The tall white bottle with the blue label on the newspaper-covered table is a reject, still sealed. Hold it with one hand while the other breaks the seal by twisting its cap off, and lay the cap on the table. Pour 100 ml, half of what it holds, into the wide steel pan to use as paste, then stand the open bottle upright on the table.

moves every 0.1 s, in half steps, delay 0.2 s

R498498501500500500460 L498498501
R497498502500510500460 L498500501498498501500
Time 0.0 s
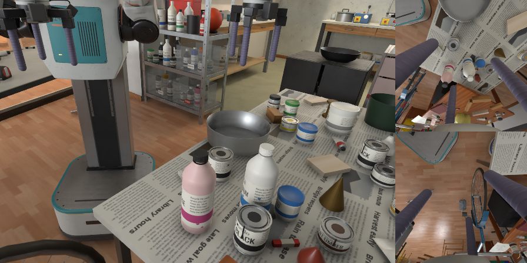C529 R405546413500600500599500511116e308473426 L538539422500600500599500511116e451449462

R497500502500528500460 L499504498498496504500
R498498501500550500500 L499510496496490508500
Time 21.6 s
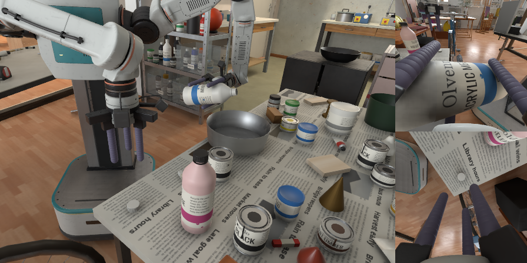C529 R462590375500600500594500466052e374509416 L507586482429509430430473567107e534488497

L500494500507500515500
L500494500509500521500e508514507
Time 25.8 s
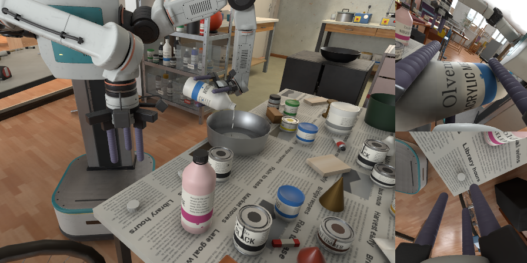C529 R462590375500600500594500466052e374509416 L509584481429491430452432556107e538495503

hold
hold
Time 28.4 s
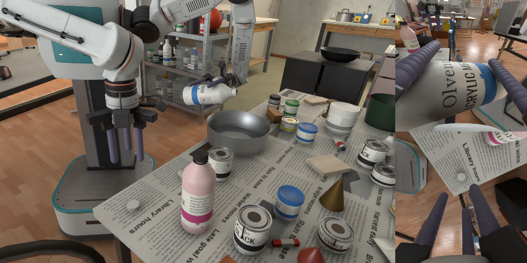C529 R462590375500600500594500466052e374509416 L507586482429510430431472566107e534489493

hold
hold
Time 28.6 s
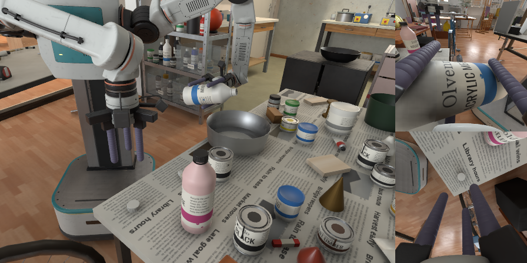C529 R462590375500600500594500466052e374509416 L507586482429510430430473566107e534489493

hold
L499496498
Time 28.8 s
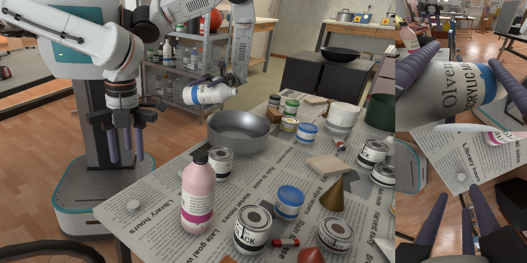C529 R462590375500600500594500466052e374509416 L507586482429510430430473566107e534489493

L501496492499500496500
L504496479497500492500
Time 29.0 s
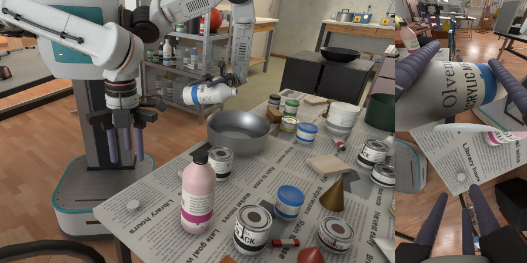C529 R462590375500600500594500466052e374509416 L507586482429510430430473566107e534489493

L510494457493500485500
L514492436490500477500
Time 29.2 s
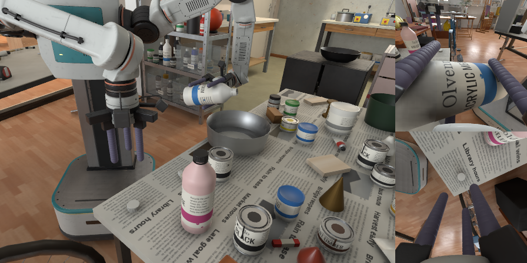C529 R462590375500600500594500466052e374509416 L507586481429510430430474567107e534489492

L519490420488500471500e474472467
L521490410487500470500
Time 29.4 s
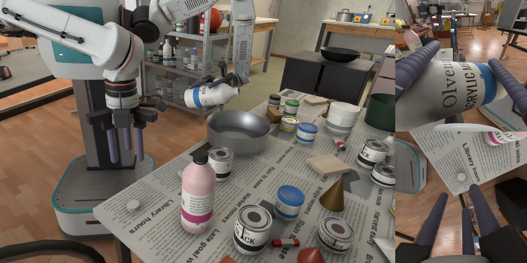C529 R462590375500600500594500466052e374509416 L509585475430513430429481567107e533487491

L523490406485498468500
L523490406484498467500e472474471
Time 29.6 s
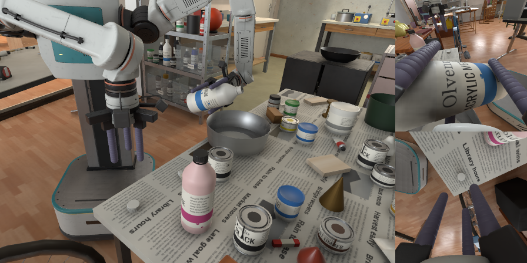C529 R462590375500600500594500466052e374509416 L511585465432517429427493568107e530483487

L524490408484500467500e471478467
L525490405485500468500e472482464
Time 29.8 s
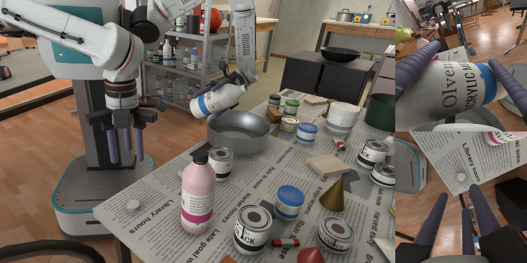C529 R462591375500600500594500466052e374509416 L513584457433520428427502568107e526479484

L525490405485498468500
L525490405485498468500
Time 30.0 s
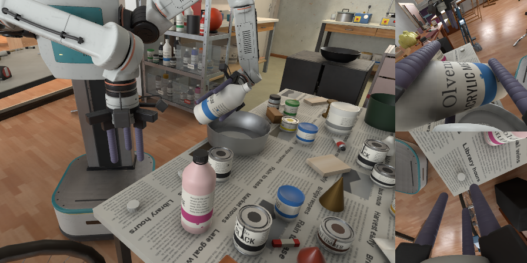C529 R462590375500600500594500466052e374509416 L516584447436524427429516568107e523476481

L526494404487500467500e477496464
L528500402487500470500e480504458
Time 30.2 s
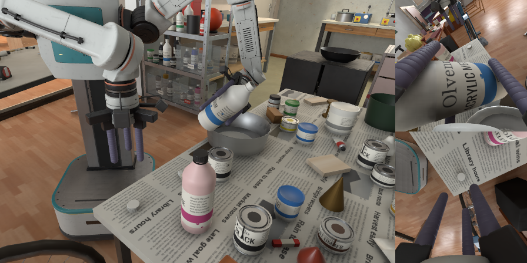C529 R462590375500600500594500466052e374509416 L519583433440528425432531566107e520475477

L529504401488498471500e485512458
L529506401488498471500e488518459
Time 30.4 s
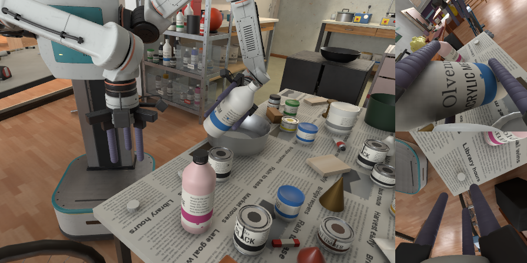C529 R462590375500600500594500466052e374509416 L522583422443531424437542565107e517473473

L529506401488500471500e488522459
L529506401488500471500e488526456
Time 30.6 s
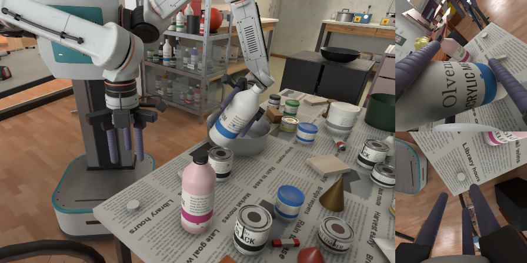C529 R462590375500600500594500466052e374509416 L525584411446533422442552563107e515474469

L529506401488498471500e487528454
L529508401489498473500e489534453
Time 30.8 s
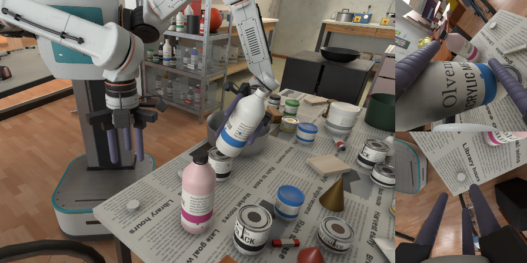C529 R462591375500600500594500466052e374509416 L528585400449535421448560560107e514476465

L529510404488500474500e490540455
L527512408489500476500e491544456
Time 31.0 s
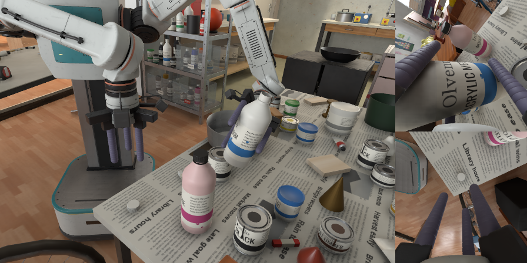C529 R462590375500600500594500466052e374509416 L531586389453536420454568557107e512479460

L523526426491498479500e496548460
L518540448492498483500e504554466
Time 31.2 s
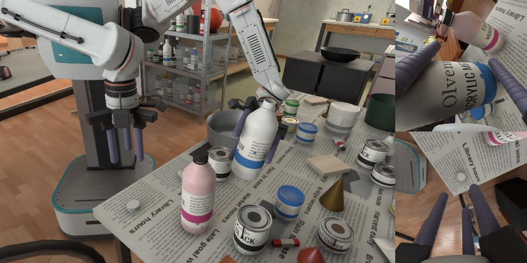C529 R462590375500600500594500466052e374509416 L534588380455537419460573555107e511483455

L511558471495498491500e512564473
L507568489499498496500e517568479
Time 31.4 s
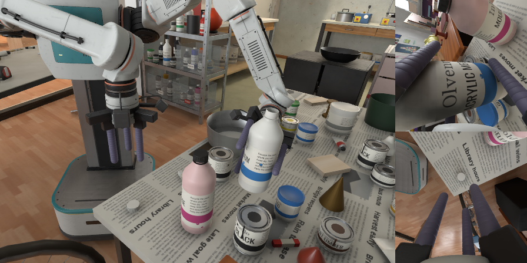C529 R462590375500600500594500466052e374509416 L537592370458537417467579552107e510487451

L503568500e519566485
L502558503e513558487
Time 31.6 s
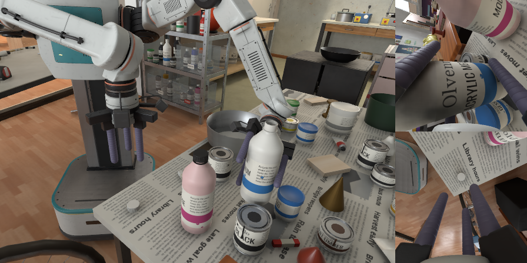C529 R462590375500600500594500466052e374509416 L537597367459537417469580551107e511494448

L501544504
L498528504
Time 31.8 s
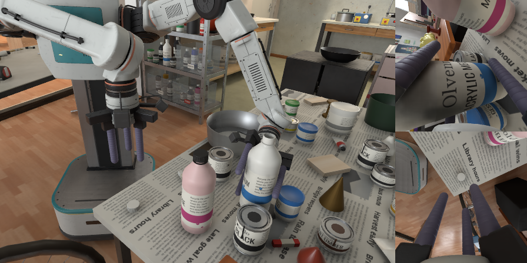C529 R462591375500600500594500466052e374509416 L538607367459537417469580551107e513500446

L498514501
L498504501
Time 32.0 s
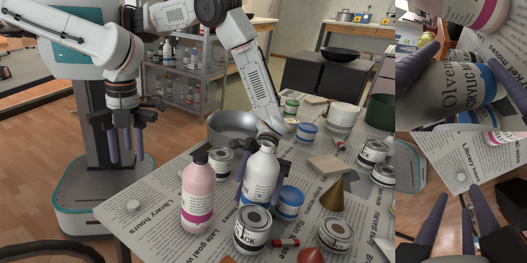C529 R462591375500600500594500466052e374509416 L538612367459537417469580551107e514505446

hold
L498498504500500500510
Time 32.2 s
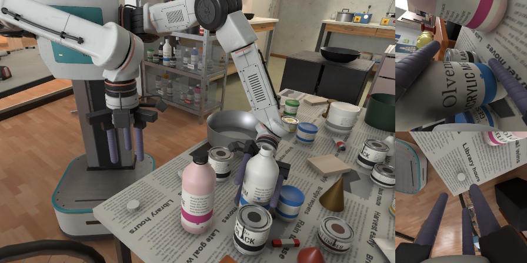C529 R462590375500600500594500466052e374509416 L538614367460537417469580551107e515507445

hold
hold
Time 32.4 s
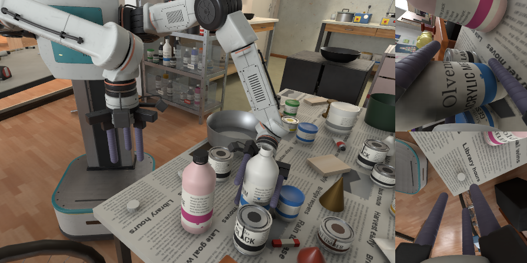C529 R462590375500600500594500466052e374509416 L538614367460538416469580551107e515507445

L498498501
hold
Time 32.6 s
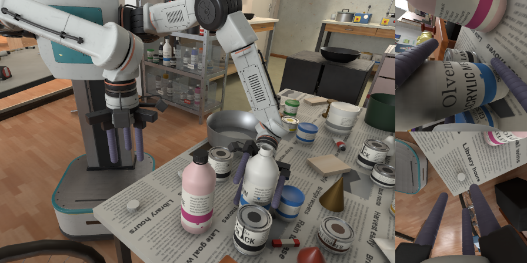C529 R462590375500600500594500466052e374509416 L538614367460537416469580551116e515507445

hold
hold
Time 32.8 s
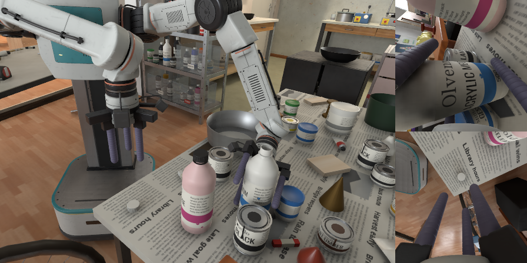C529 R462590375500600500594500466052e374509416 L538614367460537417469580551116e515507445

hold
hold
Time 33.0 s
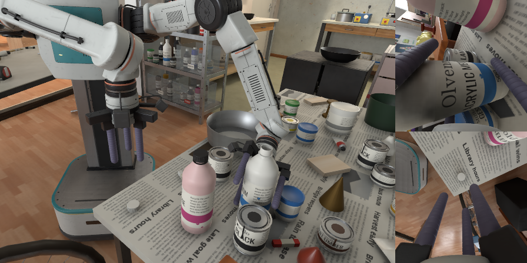C529 R462590375500600500594500466052e374509416 L538614367460538417469580551116e515507445

hold
hold
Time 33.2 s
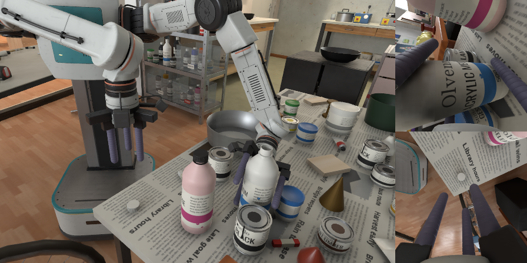C529 R462590375500600500594500466052e374509416 L538614367460538417469580551116e515507445

L498496504
L498492504
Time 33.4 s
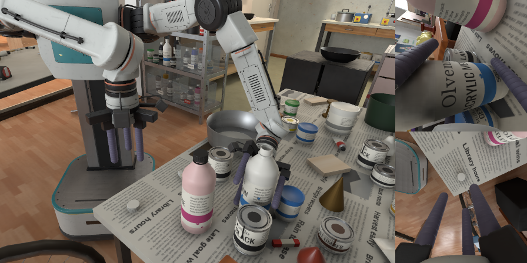C529 R462590375500600500594500466052e374509416 L538614367460538417469580551116e515507445

L500488510
L501482514
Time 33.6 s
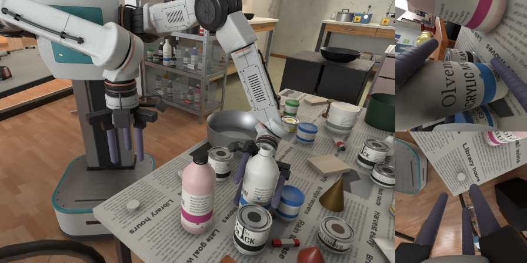C529 R462590375500600500594500466052e374509416 L538614367460538417469580551116e515507445

L506472521
L509466528e502480509
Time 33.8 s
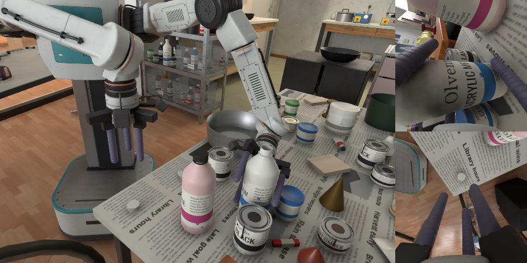C529 R462590375500600500594500466052e374509416 L538613368460538417469580551116e515506446

L513460536e503476513
L516454541e506470521
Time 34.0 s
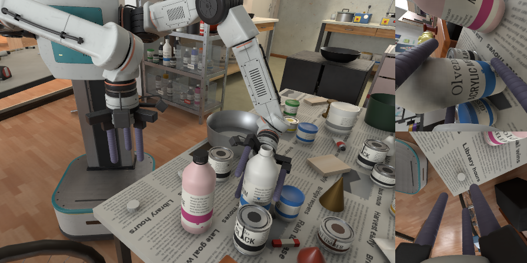C529 R462590375500600500594500466052e374509416 L539610371460538416469580551116e516504447

L521448547e508464527
L523440553e508462529
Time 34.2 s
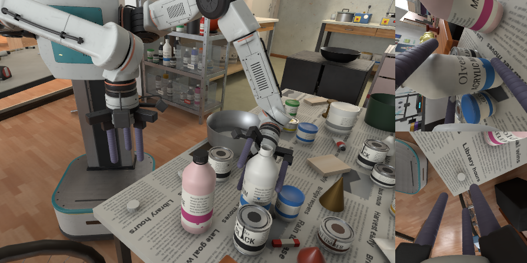C529 R462590375500600500594500466052e374509416 L540606374460538416469580551116e516500449

L522432554e503456533
L521424550e500454533
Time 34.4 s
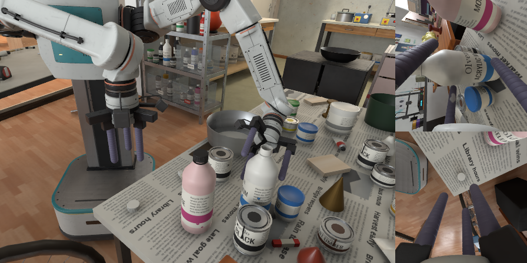C529 R462590375500600500594500466052e374509416 L544599380460538416469580551116e516495452

L516426541e495456529
L512434529e493464523
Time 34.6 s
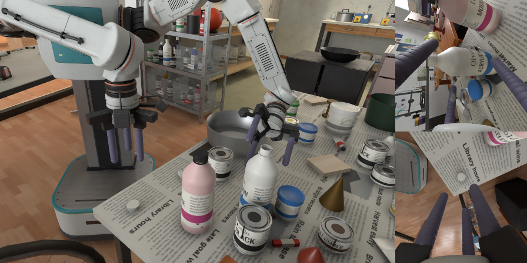C529 R462591375500600500594500466052e374509416 L547592386460538416469580551116e516489456

L508452519e494476515
R498498501 L503468510
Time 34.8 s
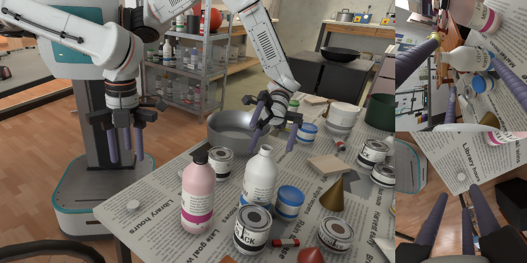C529 R462590375500600500594500466052e374509416 L549584390460538416469580551116e515483459

L501484504
L500492503
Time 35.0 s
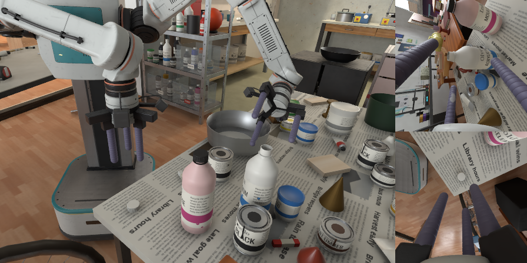C529 R462590375500600500594500466052e374509416 L549580392460538417469580551116e514480461

hold
hold
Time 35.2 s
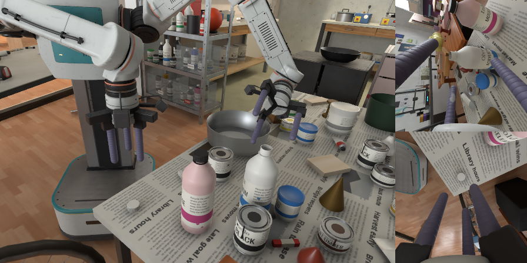C529 R462591375500600500594500466052e374509416 L550579392460538417469580551116e514479462

hold
hold
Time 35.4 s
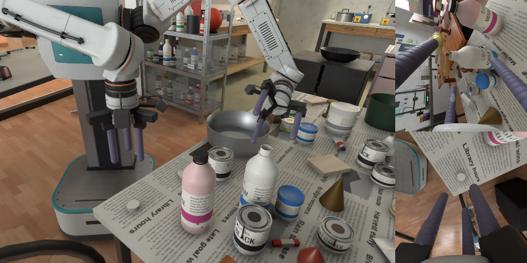C529 R462591375500600500594500466052e374509416 L550579392460538417469580551116e514479462

hold
hold
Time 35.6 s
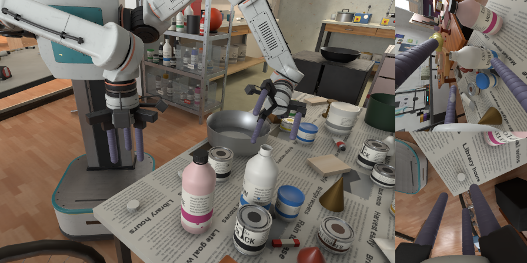C529 R462591375500600500594500466052e374509416 L550579392460538417469580551116e514479462

hold
hold
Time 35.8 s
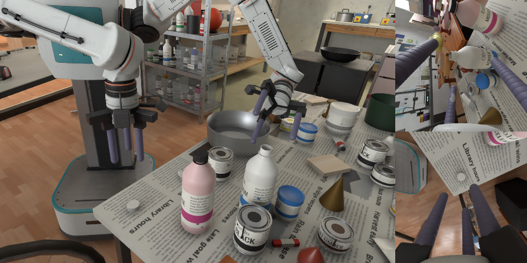C529 R462591375500600500594500466052e374509416 L550579392460538417469580551116e514479462

hold
hold
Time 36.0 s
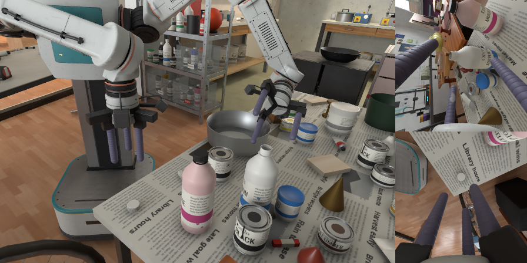C529 R462590375500600500594500466052e374509416 L550579392460538417469580551116e514479462

hold
hold
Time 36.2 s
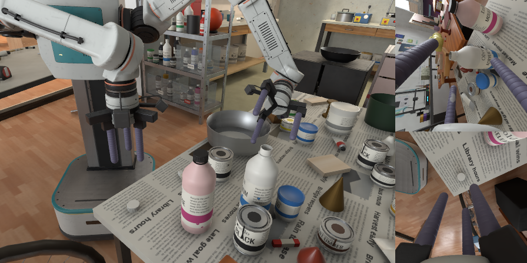C529 R462590375500600500594500466052e374509416 L550579392460538417469580551116e514479462

hold
hold
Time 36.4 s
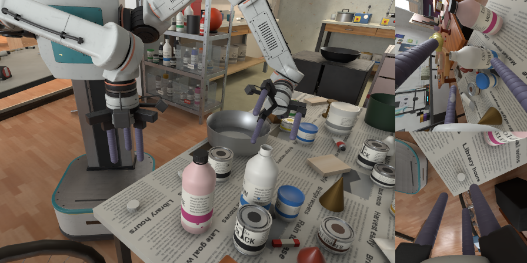C529 R462590375500600500594500466052e374509416 L550579392460538417469580551116e514479462

hold
hold
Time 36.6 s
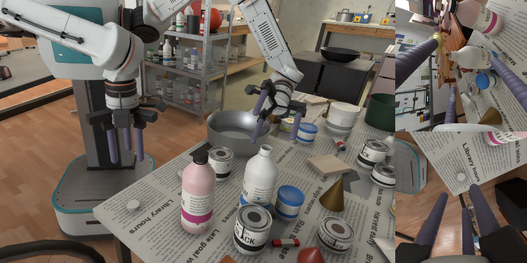C529 R462590375500600500594500466052e374509416 L550579392460538417469580551116e514479462

done
